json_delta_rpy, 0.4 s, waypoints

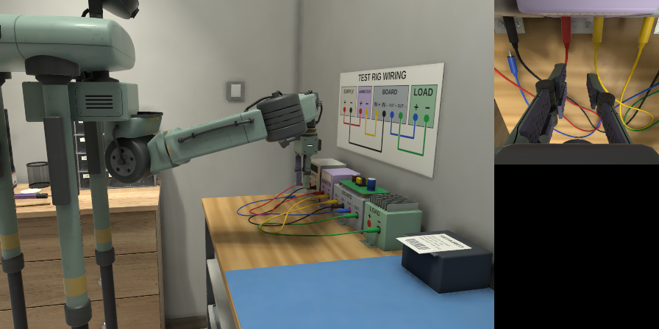R 711 196 910, 0 -1 -100, 3 -100 1, 26. Base. Camera 343 -918 1194, 16 97 -19, 99 -16 0

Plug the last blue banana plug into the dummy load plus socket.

{"arm": {"position": {"x": -18.4, "y": 117.0, "z": -1.6}, "rotation": {"roll": 0.3, "pitch": -0.1, "yaw": -0.2}}}
